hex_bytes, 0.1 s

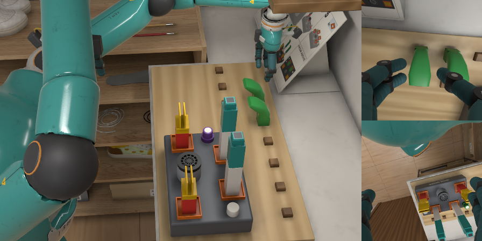R -181 629 699, 0 100 0, 14 0 99, 126, tips 0 -75 146, 12 74 147, -12 74 147. L 233 889 1086, -1 100 0, 10 0 -99, 41, tips 0 30 145, 12 -29 146, -12 -29 147. Base. Camera 1030, 0 71 71, 100 0 0

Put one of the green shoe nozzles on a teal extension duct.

80080080080080080000080080080080080080080080080081A7F383580980281CACD800800800800800800800800800800800800
